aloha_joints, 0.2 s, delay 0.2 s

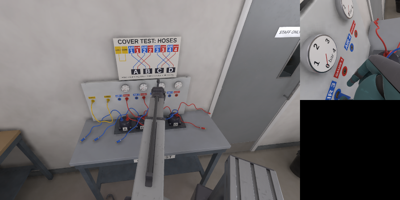R joints 70 95 136 -3 -50 101, 334 -736 1103, 75 -42 -51, -66 -57 -49, 9, tips 16 28 122, 15 67 123, 6 36 87, -8 31 78, -18 32 71. Torso joints 699. Base. Head -64 35. Camera -10 90 1696, 35 -74 -58, -90 -43 0
[1.224, 1.655, 0.136, -0.058, -0.872, 1.770, 0.09, 0.016, 0.028, 0.122, 0.015, 0.067, 0.123, 0.006, 0.036, 0.087, -0.008, 0.031, 0.078, -0.018, 0.032, 0.071, 0.699, 0.000, 0.000, 0.000, -1.123, 0.615]

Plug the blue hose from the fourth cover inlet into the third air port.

[1.223, 1.655, 0.136, -0.059, -0.872, 1.770, 0.13, 0.022, 0.026, 0.123, 0.021, 0.068, 0.124, 0.005, 0.042, 0.099, -0.010, 0.037, 0.092, -0.018, 0.034, 0.077, 0.699, 0.000, 0.000, 0.000, -1.123, 0.615]
